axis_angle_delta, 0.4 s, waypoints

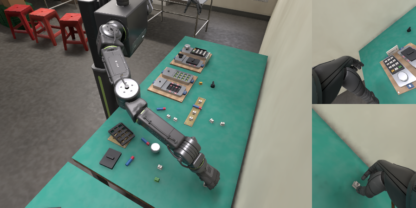R 617 -558 39, 0 0 -100, 100 -7 0, 10, tips 12 23 105, 13 55 105, 5 36 63, -8 34 55, -18 33 50. L 329 464 264, 0 0 -100, -100 0 0, 81, tips 13 10 103, 18 -89 104, 3 -90 105, -11 -90 102, -24 -88 86. Base. Camera 524 -903 763, -22 66 -72, 95 32 0

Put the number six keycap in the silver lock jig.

right position: 0.1 -0.1 -2.2; rotation: -0.47 -0.05 0.88 0.5; gripper: 1.0; thumb: 0.0 0.0 0.0; index: 0.0 0.0 0.0; middle: 0.0 0.0 0.0; ring: 0.0 0.0 0.0; little: 0.1 0.0 0.0
left position: -0.1 0.0 0.0; rotation: -0.81 -0.59 -0.02 0.1
base: 0.0 0.0 0.0
